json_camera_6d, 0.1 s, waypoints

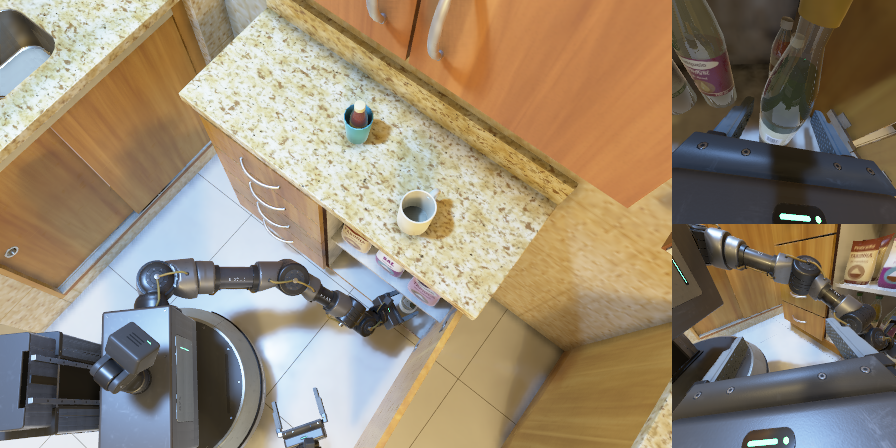R -113 489 1525, -29 -85 44, 95 -32 0, 110. L 250 271 1891, 80 -23 56, 45 84 -29, 80. Camera 1999, 0 -32 -95
{"right": {"position": [-0.113, 0.489, 1.525], "rotation": [-0.140, -0.417, -0.898, 0.946, -0.323, 0.003], "gripper": 0.110}, "left": {"position": [0.250, 0.271, 1.891], "rotation": [0.403, -0.482, -0.778, 0.452, 0.844, -0.289], "gripper": 0.080}}

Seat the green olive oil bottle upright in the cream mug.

{"right": {"position": [-0.113, 0.488, 1.524], "rotation": [-0.140, -0.417, -0.898, 0.946, -0.323, 0.003], "gripper": 0.110}, "left": {"position": [0.265, 0.265, 1.895], "rotation": [0.404, -0.483, -0.776, 0.449, 0.844, -0.292], "gripper": 0.080}}
